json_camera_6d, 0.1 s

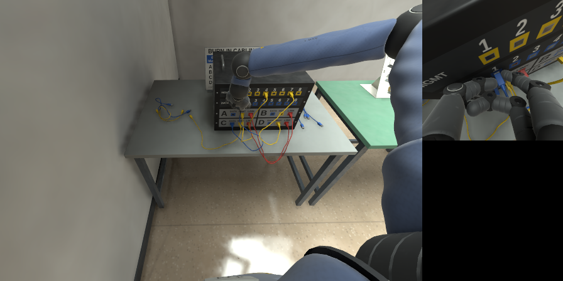R 137 -189 964, 11 5 99, 88 46 -12, 0, tips 0 -2 166, 15 25 178, -15 -25 119. Base. Head -14 46. Camera 1572, 0 -69 -72
{"arm": {"position": [0.137, -0.189, 0.964], "rotation": [0.466, -0.885, -0.009, 0.878, 0.464, -0.116], "gripper": 0.000, "thumb": [0.000, -0.002, 0.166], "index": [0.015, 0.025, 0.178], "middle": [-0.015, -0.025, 0.119]}, "base": [0.000, 0.000, 0.000], "head": [-0.239, 0.806]}

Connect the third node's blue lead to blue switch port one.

{"arm": {"position": [0.138, -0.186, 0.961], "rotation": [0.460, -0.888, -0.008, 0.882, 0.458, -0.106], "gripper": 0.000, "thumb": [0.000, -0.011, 0.166], "index": [0.015, 0.002, 0.169], "middle": [-0.015, -0.025, 0.119]}, "base": [0.000, 0.000, 0.001], "head": [-0.238, 0.806]}
